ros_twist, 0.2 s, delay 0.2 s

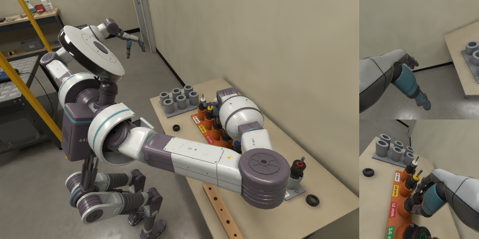R 600 -233 166, 0 0 -100, 71 70 0, 40, tips 21 27 153, 34 88 155, 9 87 154. L 602 587 330, 0 0 -100, -100 0 0, 119, tips 22 14 152, 30 -130 154, 6 -130 154. Camera -47 -740 916, 44 59 -68, 74 -66 -10

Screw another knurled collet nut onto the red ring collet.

right_twist: {linear: {x: 0.000, y: 0.000, z: 0.000}, angular: {x: 0.02, y: -0.03, z: -1.33}}
right_gripper: {position: 0.025}
right_thumb: {thumb_x: 0.000, thumb_y: 0.000, thumb_z: 0.000}
right_index: {index_x: -0.003, index_y: -0.006, index_z: -0.001}
right_middle: {middle_x: 0.000, middle_y: 0.000, middle_z: 0.000}
left_twist: {linear: {x: -0.002, y: 0.001, z: 0.000}, angular: {x: 0.00, y: 0.00, z: 0.00}}
left_gripper: {position: 0.119}
left_thumb: {thumb_x: 0.000, thumb_y: 0.000, thumb_z: 0.000}
left_index: {index_x: 0.000, index_y: 0.000, index_z: 0.000}
left_middle: {middle_x: 0.000, middle_y: 0.000, middle_z: 0.000}
